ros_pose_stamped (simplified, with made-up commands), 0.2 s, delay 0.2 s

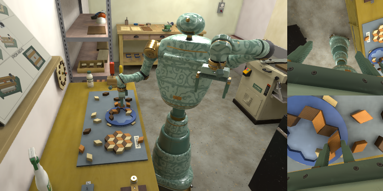R 187 -409 89, 0 -1 -100, -87 -50 1, 29. L 481 200 502, 0 0 -100, 0 -100 0, 110. Base. Camera 1299 205 935, -80 -31 -52, -39 92 4
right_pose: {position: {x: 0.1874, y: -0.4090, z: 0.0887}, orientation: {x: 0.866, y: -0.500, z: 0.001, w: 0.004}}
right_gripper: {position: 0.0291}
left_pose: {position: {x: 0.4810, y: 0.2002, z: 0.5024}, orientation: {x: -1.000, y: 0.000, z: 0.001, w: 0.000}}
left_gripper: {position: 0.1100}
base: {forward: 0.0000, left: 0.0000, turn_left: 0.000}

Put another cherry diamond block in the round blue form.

right_pose: {position: {x: 0.1872, y: -0.4068, z: 0.0847}, orientation: {x: 0.866, y: -0.499, z: -0.002, w: -0.001}}
right_gripper: {position: 0.0212}
left_pose: {position: {x: 0.4809, y: 0.2000, z: 0.5025}, orientation: {x: -1.000, y: 0.000, z: 0.001, w: 0.000}}
